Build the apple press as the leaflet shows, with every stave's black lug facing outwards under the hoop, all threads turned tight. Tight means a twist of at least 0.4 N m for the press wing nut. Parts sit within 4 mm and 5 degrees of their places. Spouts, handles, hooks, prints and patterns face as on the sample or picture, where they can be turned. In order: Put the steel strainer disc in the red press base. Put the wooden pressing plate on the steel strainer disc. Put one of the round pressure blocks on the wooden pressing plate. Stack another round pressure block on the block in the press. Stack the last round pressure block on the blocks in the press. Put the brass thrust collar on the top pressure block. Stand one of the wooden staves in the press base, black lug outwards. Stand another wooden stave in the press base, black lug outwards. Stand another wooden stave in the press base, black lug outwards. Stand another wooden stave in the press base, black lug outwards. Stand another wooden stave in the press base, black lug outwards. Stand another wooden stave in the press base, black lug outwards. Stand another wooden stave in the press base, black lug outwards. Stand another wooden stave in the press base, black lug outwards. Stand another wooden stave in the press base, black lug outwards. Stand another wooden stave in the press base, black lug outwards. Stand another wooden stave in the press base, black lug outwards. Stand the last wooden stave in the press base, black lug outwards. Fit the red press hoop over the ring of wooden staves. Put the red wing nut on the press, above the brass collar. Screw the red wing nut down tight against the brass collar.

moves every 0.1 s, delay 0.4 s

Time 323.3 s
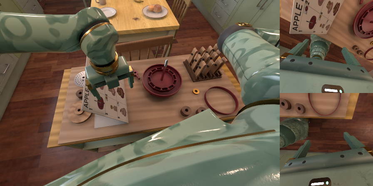C560 R636601294500600499592500539110e573554331 L478588305500600500592500539110e411520280 E476560

hold
L499500499500499499500
L498501497498495496500e494501497
L495503493495487492500e484501492
R500499499 L493503488492478486500e473502485
L492501485488469480500e463503477
L493497484484461476500e458504470
L494492486481453473500e454506462
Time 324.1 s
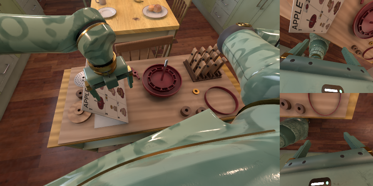C560 R636601295500600499592500539110e573554331 L478589304504600498590498544110e409520280 E476560

L495485491478448471500e456506457
L493479499475447469500e460508454
L489476506475448470500e464509452
L484477511476452472500e471509455
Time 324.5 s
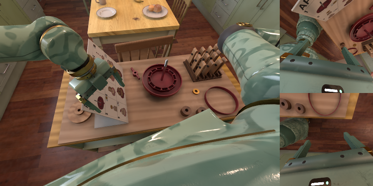C560 R636601294500600499592500539110e573554331 L474588297542590489546489588110e390522267 E476560

L482480512479460476500e478508460
L483484512484469481500e486506470
L488490508490480488500
L494496503495491494500
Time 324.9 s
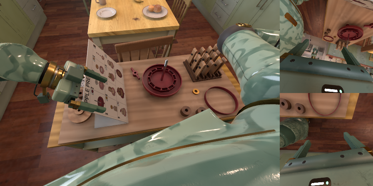C560 R636601295500600499592500539110e573554331 L471580298575566505480515597110e378524252 E476560

hold
hold
hold
hold
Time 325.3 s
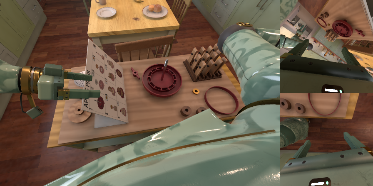C560 R636601294500600499592500539110e573554331 L465574302583550525451543576110e371526238 E476560

hold
L500499501500499500500
L500495506498495497500
L499488513496490492500
L497481521493484486500
L492475529490478481500
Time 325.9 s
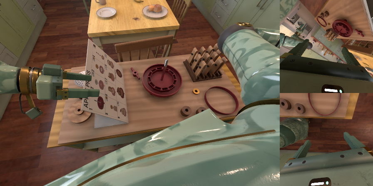C560 R636601294501600499592500539110e574554331 L465574303583549525451543576110e371526238 E476560

L485471536487473476500
L474467543484467470500
L461467547482463465500
L446470548480460460500
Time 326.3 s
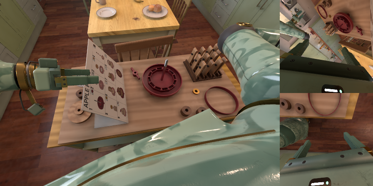C560 R636601294500600499592500539110e573554331 L463567312584537540445560559110e370528237 E476560

L431477545479458455500
L416486539478455451500
L406498528478453449500
L399511514479452447500
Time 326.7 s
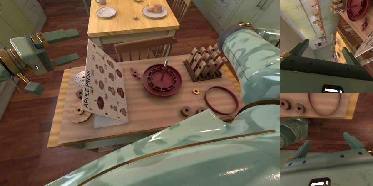C560 R636601294500600499592500539110e573554331 L448554331566515573466593512110e369533233 E476560

L400524499481452447500
L405534485482452449500
L414540471484453453500
L428541461486455458500e499507483
